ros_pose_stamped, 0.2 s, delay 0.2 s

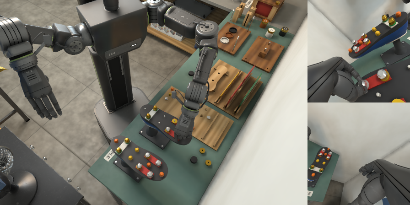R 433 -368 476, 0 0 -100, 100 0 0, 81, tips 13 -10 103, 18 89 104, 3 90 105, -11 90 102, -24 88 86. L 620 -16 199, 0 0 -100, -59 81 0, 4, tips 14 -28 104, 13 -52 104, 6 -38 53, -8 -36 47, -19 -35 43. Base. Camera 891 -315 1015, -47 30 -83, 52 85 2
right_pose: {position: {x: 0.4328, y: -0.3684, z: 0.4763}, orientation: {x: -0.707, y: -0.707, z: 0.000, w: 0.001}}
right_gripper: {position: 0.0806}
right_thumb: {thumb_x: 0.0125, thumb_y: -0.0104, thumb_z: 0.1033}
right_index: {index_x: 0.0178, index_y: 0.0890, index_z: 0.1043}
right_middle: {middle_x: 0.0033, middle_y: 0.0896, middle_z: 0.1053}
right_ring: {ring_x: -0.0106, ring_y: 0.0899, ring_z: 0.1022}
right_little: {little_x: -0.0237, little_y: 0.0878, little_z: 0.0858}
left_pose: {position: {x: 0.6202, y: -0.0163, z: 0.1987}, orientation: {x: -0.308, y: 0.951, z: 0.001, w: 0.000}}
left_gripper: {position: 0.0039}
left_thumb: {thumb_x: 0.0142, thumb_y: -0.0280, thumb_z: 0.1039}
left_index: {index_x: 0.0133, index_y: -0.0515, index_z: 0.1044}
left_middle: {middle_x: 0.0055, middle_y: -0.0376, middle_z: 0.0531}
left_ring: {ring_x: -0.0082, ring_y: -0.0361, ring_z: 0.0468}
left_little: {little_x: -0.0186, little_y: -0.0352, little_z: 0.0426}
base: {forward: 0.0000, left: 0.0000, turn_left: 0.000}

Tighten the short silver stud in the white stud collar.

right_pose: {position: {x: 0.4335, y: -0.3684, z: 0.4760}, orientation: {x: -0.707, y: -0.707, z: 0.000, w: 0.002}}
left_pose: {position: {x: 0.6213, y: -0.0162, z: 0.1981}, orientation: {x: -0.307, y: 0.952, z: 0.002, w: -0.001}}
left_gripper: {position: 0.0049}
left_thumb: {thumb_x: 0.0144, thumb_y: -0.0267, thumb_z: 0.1041}
left_index: {index_x: 0.0131, index_y: -0.0530, index_z: 0.1044}
left_middle: {middle_x: 0.0055, middle_y: -0.0376, middle_z: 0.0530}
left_ring: {ring_x: -0.0082, ring_y: -0.0362, ring_z: 0.0465}
left_little: {little_x: -0.0184, little_y: -0.0352, little_z: 0.0426}
base: {forward: 0.0001, left: 0.0000, turn_left: 0.000}
